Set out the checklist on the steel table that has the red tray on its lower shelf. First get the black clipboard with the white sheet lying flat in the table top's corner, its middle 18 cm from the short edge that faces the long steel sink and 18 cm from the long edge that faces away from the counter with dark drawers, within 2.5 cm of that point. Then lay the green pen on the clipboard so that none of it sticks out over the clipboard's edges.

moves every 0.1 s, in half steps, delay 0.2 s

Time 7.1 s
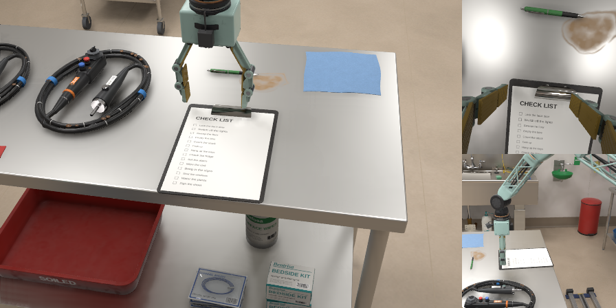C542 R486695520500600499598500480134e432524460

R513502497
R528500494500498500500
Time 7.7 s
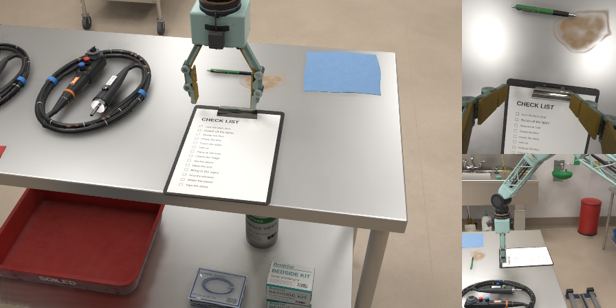C542 R495695517499600500599501483134e438527457

R513524497500500497500
R506516499500500497460
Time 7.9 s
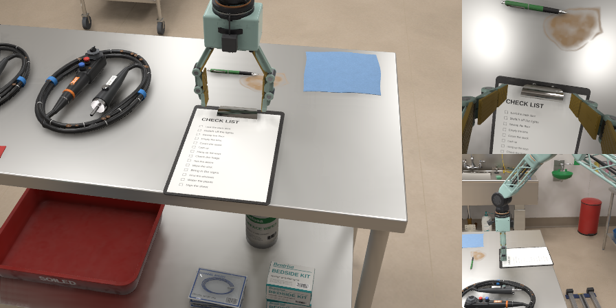C542 R499698517498600500599502484134e440531457

R500508500500500497460
R500506500501500498460
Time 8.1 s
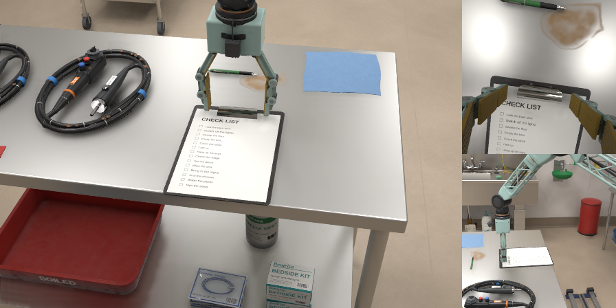C542 R499700516499600500599501484134e441532457

R500504500501500498460
R500500500500500500460
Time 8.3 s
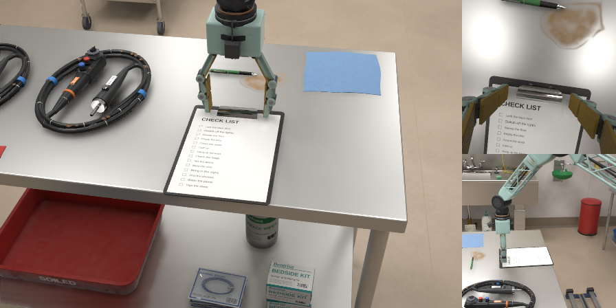C542 R499700516500600500599500484118e441532457

R499500502500500500460
R500500500500500500490
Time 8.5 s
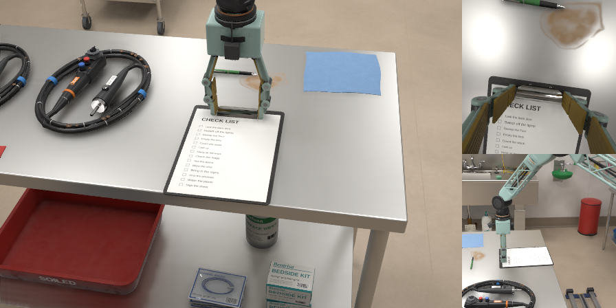C542 R500700516500600500599500484099e441532457

R500500500500500500490
R500498500500500500490
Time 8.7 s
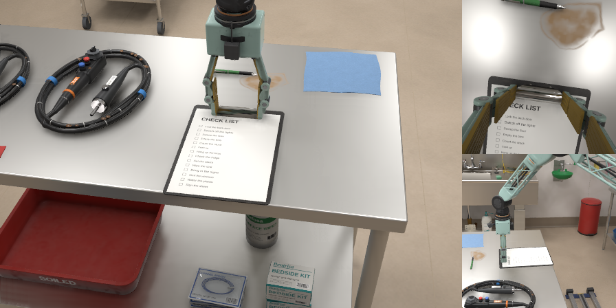C542 R499700517500600500599500484099e441532457

R500492500
R500484500
R500478500
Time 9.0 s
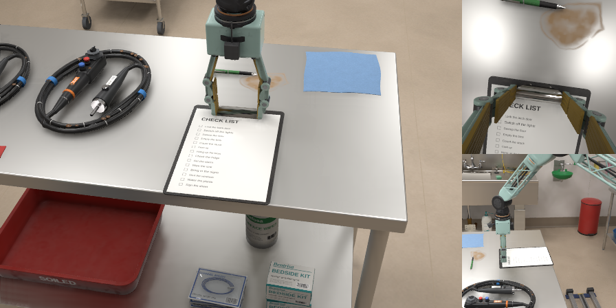C542 R499700517500600500599500484099e441532457

R498480499
R498486499
